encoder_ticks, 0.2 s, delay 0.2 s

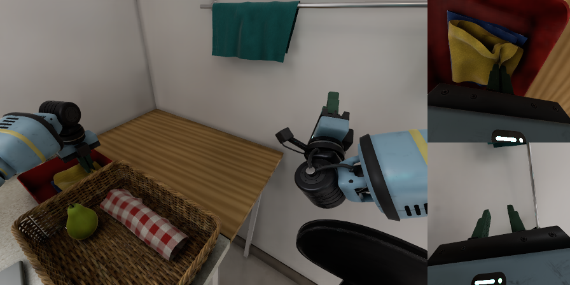R joints 134 24 -132 110 -7 -100 34, 628 -182 1208, 90 -23 37, -36 10 93, 36. L joints 87 50 -51 56 66 -98 65, 573 522 944, 1 0 -100, 91 -41 1, 3. Torso joints 458. Base. Head 10 35. Camera 169 15 1391, 81 14 -57, 17 -99 0
3575,2326,546,3299,1973,905,2434,36,3034,2616,1471,2689,2798,935,2791,3,458,0,0,2048,2161,2446

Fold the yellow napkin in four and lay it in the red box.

3575,2326,546,3299,1973,905,2434,36,3034,2615,1472,2689,2797,935,2791,18,458,0,0,2048,2160,2444
